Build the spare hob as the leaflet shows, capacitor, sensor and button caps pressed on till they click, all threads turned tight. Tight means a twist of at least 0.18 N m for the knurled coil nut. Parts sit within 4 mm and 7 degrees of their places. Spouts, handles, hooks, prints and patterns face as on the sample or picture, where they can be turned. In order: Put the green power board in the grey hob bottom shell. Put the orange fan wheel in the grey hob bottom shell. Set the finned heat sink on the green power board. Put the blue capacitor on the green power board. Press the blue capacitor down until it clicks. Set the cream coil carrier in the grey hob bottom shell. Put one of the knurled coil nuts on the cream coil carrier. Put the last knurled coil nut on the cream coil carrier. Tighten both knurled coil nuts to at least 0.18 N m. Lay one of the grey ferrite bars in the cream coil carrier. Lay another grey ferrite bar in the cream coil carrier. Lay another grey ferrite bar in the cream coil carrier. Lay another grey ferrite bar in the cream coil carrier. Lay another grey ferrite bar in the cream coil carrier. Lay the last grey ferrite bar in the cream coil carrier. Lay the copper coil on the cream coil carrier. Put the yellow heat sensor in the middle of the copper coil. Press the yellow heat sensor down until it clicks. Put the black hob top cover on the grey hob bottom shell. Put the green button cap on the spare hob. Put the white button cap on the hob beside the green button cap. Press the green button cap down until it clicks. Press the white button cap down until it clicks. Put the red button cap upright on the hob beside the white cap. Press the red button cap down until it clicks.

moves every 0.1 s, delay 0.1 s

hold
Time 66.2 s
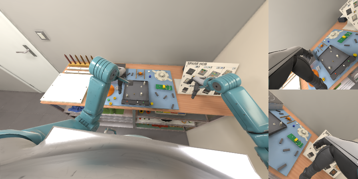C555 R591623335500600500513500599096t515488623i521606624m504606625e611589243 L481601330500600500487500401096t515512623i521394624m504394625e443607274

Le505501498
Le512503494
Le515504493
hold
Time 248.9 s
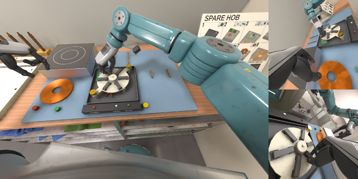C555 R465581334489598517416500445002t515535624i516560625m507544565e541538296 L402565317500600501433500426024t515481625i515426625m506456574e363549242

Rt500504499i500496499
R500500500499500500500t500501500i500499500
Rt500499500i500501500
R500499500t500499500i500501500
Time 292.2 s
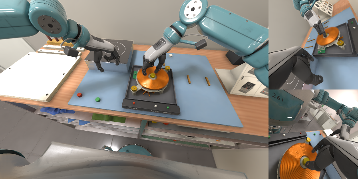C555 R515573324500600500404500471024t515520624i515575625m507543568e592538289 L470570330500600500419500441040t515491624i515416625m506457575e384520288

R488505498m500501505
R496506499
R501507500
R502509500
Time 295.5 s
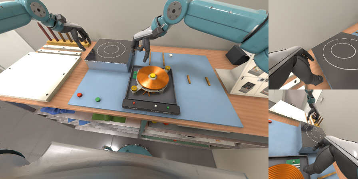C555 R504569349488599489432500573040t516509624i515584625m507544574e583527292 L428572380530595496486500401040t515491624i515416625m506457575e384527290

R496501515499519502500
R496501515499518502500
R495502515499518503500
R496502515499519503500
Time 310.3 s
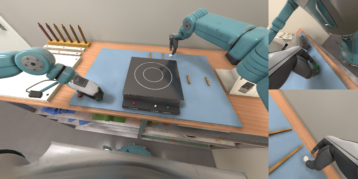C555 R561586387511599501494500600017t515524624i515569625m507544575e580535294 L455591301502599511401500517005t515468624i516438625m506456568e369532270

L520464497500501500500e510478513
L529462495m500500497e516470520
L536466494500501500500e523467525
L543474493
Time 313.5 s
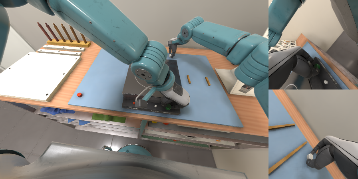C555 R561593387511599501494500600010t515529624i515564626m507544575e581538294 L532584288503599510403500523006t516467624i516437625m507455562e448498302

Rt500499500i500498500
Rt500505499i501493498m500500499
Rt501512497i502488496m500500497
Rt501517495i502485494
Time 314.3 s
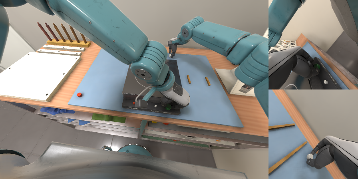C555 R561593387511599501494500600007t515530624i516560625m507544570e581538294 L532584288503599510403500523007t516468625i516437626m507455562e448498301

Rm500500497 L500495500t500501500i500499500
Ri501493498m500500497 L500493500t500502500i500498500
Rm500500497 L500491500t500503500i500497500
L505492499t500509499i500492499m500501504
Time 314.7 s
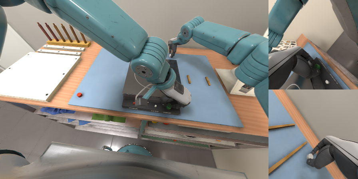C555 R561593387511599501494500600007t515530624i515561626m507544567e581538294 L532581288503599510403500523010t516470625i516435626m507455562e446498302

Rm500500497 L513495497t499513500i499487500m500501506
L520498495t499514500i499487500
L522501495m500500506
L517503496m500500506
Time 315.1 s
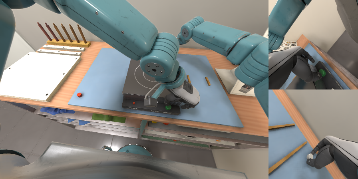C555 R561593387511599501494500600007t515530624i515561626m507544564e581538294 L538580286502599510403500523029t515483625i515422626m507456568e450499301

L508506498m500500505
L501507499
L499507500
L499510500m500500501e502506503
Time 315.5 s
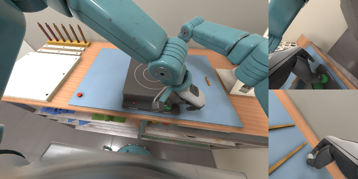C555 R561593387511599501494500600007t515530624i515561626m507544564e581538294 L541581285503599511403500523033t514487624i515420626m507456573e455500301

L499513501e502510505
L499514502e501509505
Lt503499501e501507504
Lt503499501
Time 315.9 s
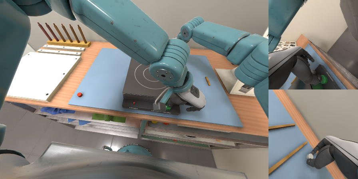C555 R561593387511599501494500600007t515530624i515561626m507544564e581539294 L542582285501599511403499523035t513488624i515420626m507456574e455501302

Lt504498501
hold
R500499501 L498507503t505498501
R500495501 L498497503
R501490501 L499489503t503495500i500505499
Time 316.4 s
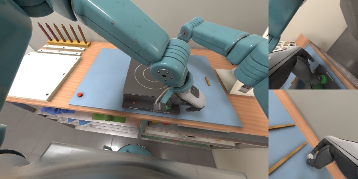C555 R561593387511599501494500600007t515530624i515561626m507544564e581539294 L541582285501599511403498523034t513487624i515420626m507456574e455501302

R500485500500499500500 L500482501t500491500i500511500
R500475499500497500500 L493478501t498498500i500503500
R500462498500496500500 L480474504t499493499i501507499m500500498
R497454492500493500500 L466478507500499500500t499498500i500503500m499500500e460491499
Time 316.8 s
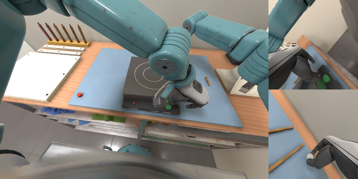C555 R561586387511599501492500600007t515530624i515561626m507544564e581536293 L540576286502599511403500523024t516480625i515427626m507456574e450501303

R492454483500490500500e518474490 L455488509t500496500i500504500e452494498
R489461473500486500500t502508498i501492498 L450497510500499500500i500501500m500500501e447502499
R486473463500484500500t502510497i501490497 L448500510t501491498i501508498m500500499e444508498
R482485456499482501500t502512497i502489497m500501499 L447501510t500498500i500502500m500500501e443511494
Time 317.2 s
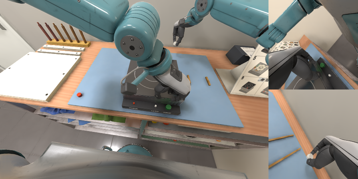C555 R558567380511599503478499598007t515530624i515561626m507544564e589525289 L523569289503599511402501521019t515477625i515430625m506457574e431498302

R480494453499482501500t501513496i502487496 L447501510t500494499i500506499m500500499e443515490
R480500452499482500500t501514496i502485495 L447501510500499501500t499503501i499497501m500500501e443517485
R480502452499482500500t502516495i503484494 L448501510e445520481
R480501452499481500500 L448501510e446525477
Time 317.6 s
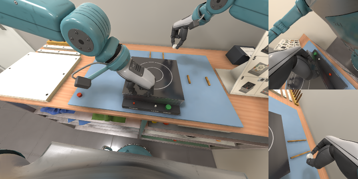C555 R550563361510599506454499589007t516531624i515561626m507545563e602523281 L500569294503599511402501521012t515472624i516434625m506457573e406504298

R480500452499481501500 L447501511499499501500e450526472
R480501452499482501500t501516495i502485495 L447501511
R480501451499482500500 L447500511500499501500
R479501451499481500500 L447500510
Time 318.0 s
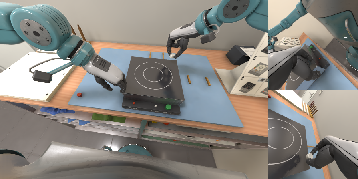C555 R542563341508599509432499573007t516531624i516560625m507545563e610524274 L478570298503599511402501519016t515475625i515431625m506457574e384516286

R479501452499481500500 L447500511
R480501452499482500500e507500492 L447500511
R480501452499482501500e504499494 L447501511499499501500
R480501452499482501500e504499495 L448503511
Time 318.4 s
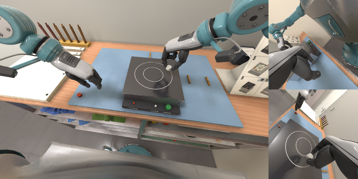C555 R533563320506599511415500552007t516531624i515561625m507545563e614525269 L456570302503599511402501519017t515475625i515431625m506457574e370528270

R480501452499482500500 L449508511500499501500
R480504454499481500500 L458519509
R481511456499481500500 L471533506
R485523465499483500500 L485537504
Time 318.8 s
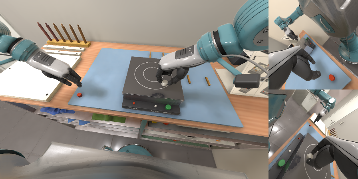C555 R525564300503599512404500528007t516531624i515561625m507545563e615525269 L436574307503599511402501517017t515476625i515431625m506457574e364536257

R491536478499486500500 L494529502500499501500
R495538489499490500500t501513496i502487496e499519505 L499517501
R498530495499494501500t500509498i501492498e499514502
R500517499t500507498i501493498 L500501500
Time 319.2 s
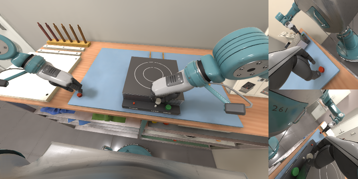C555 R520577290501599511400500507007t516531624i515561626m507545563e614531271 L432586307502599511401501517017t515475625i515431625m506457574e363539254

R501507500
Rm500500501
hold
hold
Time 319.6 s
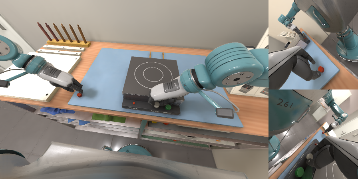C555 R520581289500599511400499505008t516530624i515561626m507545563e614533271 L432586307502599511401500517017t515475625i515431625m506457574e364539254

R500501501 L499507501
R500502501500500499500 L499514501
R499503501 L499517501
L499514500t500496500i500503500
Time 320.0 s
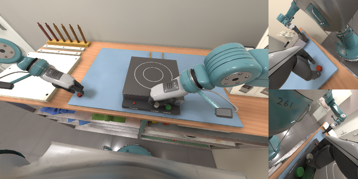C555 R520582289501599511400500505008t516530624i515561626m507545563e614534271 L431590308502599511401500517017t515475625i515431625m506457574e364539254

R500502500 L500508500t500494500i500505500
R500503500 L500503500t500494500
R500505500 Lt500494500i500505500
R500506500 Lt500495500i500505500
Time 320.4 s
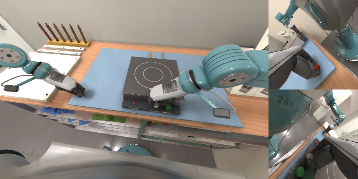C555 R520583290501599511400500505008t516530624i515561626m507545563e614534271 L431593308502599511401500517009t515470625i515435625m506457574e364539254

R500504499 Lt500499500i500501500
Lt501494498i501506498m500500499
R500501500 Lt501488496i502512496m500500497
Lt501484495i502515495
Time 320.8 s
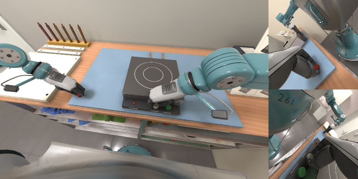C555 R520584289501599511400500505008t515530624i515561626m507545563e614535271 L431593308502599511401500517007t515469625i516437625m506457574e364539254

Rt501505499i501494499 Lm500500497
R500500500t500502500i500498500 Li502515495m500500497
R500499500t500499500i500501500 Lt502485495m500500497
R500496500t500499500 Lm500500497
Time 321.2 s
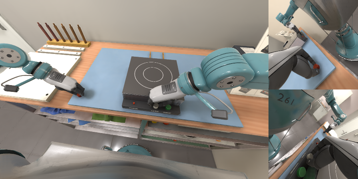C555 R520584289501599511400500505009t515530624i515562626m507545563e614535272 L431593308502599511401500517006t515468624i515438625m506456570e364539254

R500494500t500498500i500502500
R500491500t500498500i500502500 Lm500500497
R499490500t500494500i500507500m500499502
R492493501t500489500i500511499m500500502
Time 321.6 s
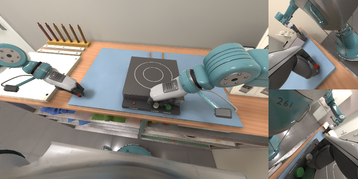C555 R520581289501599511400500505012t515528624i515564626m507545564e614534271 L431593308502599511401500517005t515467624i515437625m506456567e364539254

R483496501t500485500i500515499m500498505 Lm500500497
R479500500t500490500m499500506
R480503500m499500506
R488505500m499500505 Lm500499499
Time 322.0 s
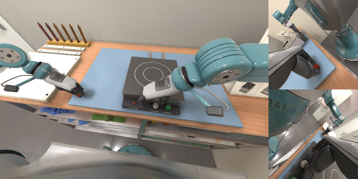C555 R513580289501599511400501505032t515514624i515579625m506544569e609532276 L431593308502599511401500517005t515467624i515437625m506456564e364539254

R495506500m500499504
R499507500
R501509500
R501512500
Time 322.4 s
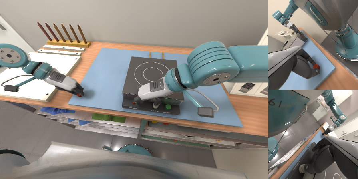C555 R510581290501599511400501506035t514512624i515580625m506543574e606533280 L431593308502599511401500517006t515467624i515437625m506455563e364539255

R501514501
R502514501t501503500
Rt502504501
hold
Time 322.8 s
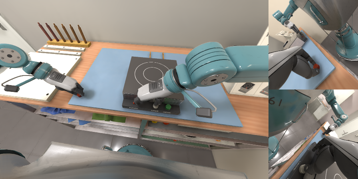C555 R510582290503599511400503506035t514511624i515580625m506543574e605533281 L431593308502599511401500517006t515467624i515437625m506455563e364539255

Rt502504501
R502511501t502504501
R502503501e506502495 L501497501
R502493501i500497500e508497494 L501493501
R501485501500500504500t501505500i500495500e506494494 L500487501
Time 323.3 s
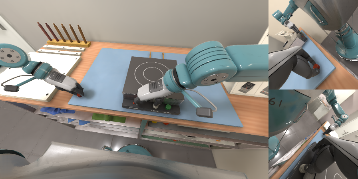C555 R511582290504599511400503506034t514513624i515580625m506543574e605532280 L431593308502599511401500517006t515467624i515437625m506455563e364539255

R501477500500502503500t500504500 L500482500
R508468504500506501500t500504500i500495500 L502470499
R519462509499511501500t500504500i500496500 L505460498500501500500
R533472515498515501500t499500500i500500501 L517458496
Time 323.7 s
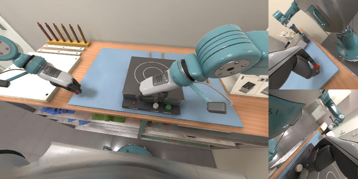C555 R512572290501599511400500509026t516518625i515575625m506543574e607527277 L432584308502599511401500516006t515467624i515437625m506455563e364538254

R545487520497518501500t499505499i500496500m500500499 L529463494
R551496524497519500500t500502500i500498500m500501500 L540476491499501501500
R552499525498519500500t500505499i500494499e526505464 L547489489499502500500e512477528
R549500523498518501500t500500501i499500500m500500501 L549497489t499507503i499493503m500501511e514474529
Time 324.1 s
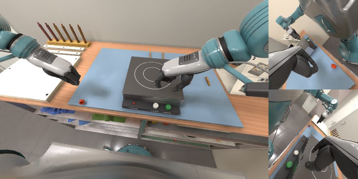C555 R529565298502600507406500534021t515522624i515572625m506543574e618527264 L442569305501599511402500518000t516458621i517447622m506455563e366533262

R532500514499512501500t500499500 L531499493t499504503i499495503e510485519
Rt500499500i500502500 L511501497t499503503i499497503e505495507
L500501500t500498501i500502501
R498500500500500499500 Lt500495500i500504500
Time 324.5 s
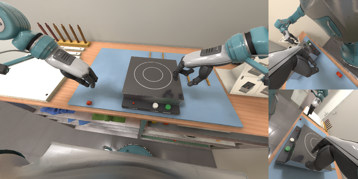C555 R543565304502600505413499550021t515522624i515572625m506543575e624528254 L456568302502599510402500519000t515462624i516442625m506456573e370526270

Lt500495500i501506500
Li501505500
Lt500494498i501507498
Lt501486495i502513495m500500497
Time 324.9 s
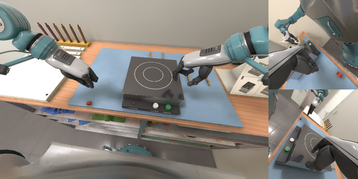C555 R543565304502600505413500550020t515522624i515572625m506543575e624528255 L456568302502599510402500519000t515459625i516446626m506456574e370526270

Lt501490497i501509497
Lt501495499i501504499
R500500500 L499502499497499501500t500502500i500499500
L497505498494498501500t500512500i499490500m500500502
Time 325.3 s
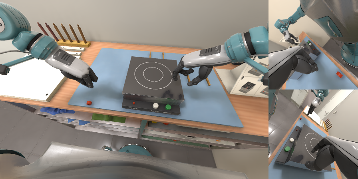C555 R543565304502600505413500550020t515522624i515572625m506543575e624528255 L456568302502599510402500519000t515457625i516447626m506456571e370526270

L494509498489496502500t500518500i499484500m500500503
L490511497485494502500
L488510495483493502500
L486508494483493502500
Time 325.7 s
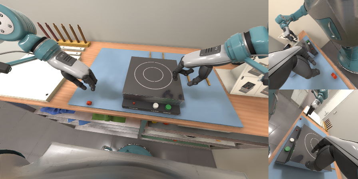C555 R543565304502600505413500550020t515522624i515572625m506543575e624528255 L453571300500600495401500514012t515472625i516434626m506456574e370527271

L487508495482493502500
L489510496482493501500
L490513497482493500500
L491515497482493500500
